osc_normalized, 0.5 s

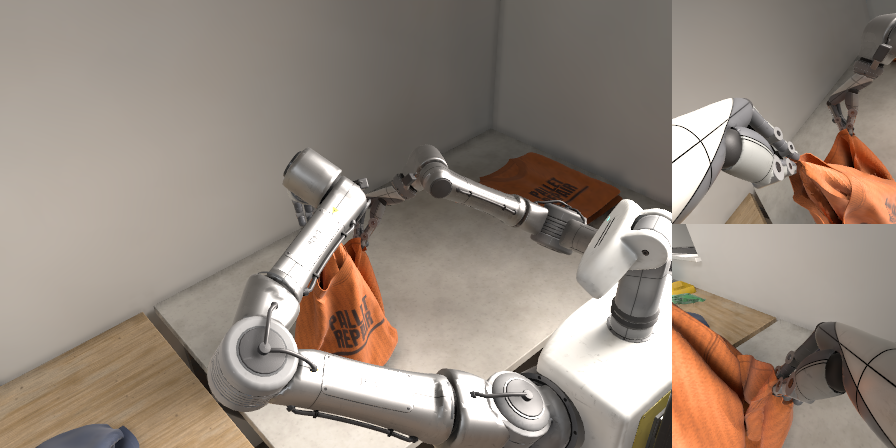R 694 30 229, -27 56 -79, 90 43 0, 0, tips 18 50 134, 27 57 137, 4 50 134, -11 51 132. L 616 192 421, 13 -6 -99, -90 41 -14, 0, tips 18 -47 134, 28 -59 137, 6 -46 132, -11 -51 131. Base. Camera -292 746 1195, 67 -44 -60, -60 -80 -8

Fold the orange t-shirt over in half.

[-0.102, -0.219, 0.169, -0.071, -0.025, -0.075, 1.00, 0.000, 0.000, 0.000, 0.000, 0.000, 0.000, 0.000, 0.000, 0.000, 0.000, 0.000, 0.000, -0.033, 0.054, 0.026, -0.005, 0.023, 0.050, 1.00, 0.025, -0.150, -0.100, -0.027, 0.081, -0.050, -0.002, 0.049, -0.029, 0.000, 0.000, 0.000, 0.000, 0.000, 0.000]
